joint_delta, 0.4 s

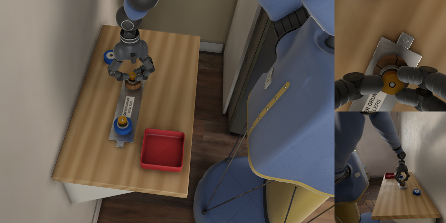R joints 132 26 -119 123 -62 26 -19, 609 -64 51, -1 0 -100, -92 -39 1, 15, tips 0 -20 157, 15 18 159, -15 17 159. Torso joints 508. Base. Camera 436 722 968, 3 -59 -81, -99 -13 6

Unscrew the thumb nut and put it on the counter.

R525490470506534505053485t500517490i500486493m500486493 B500500500
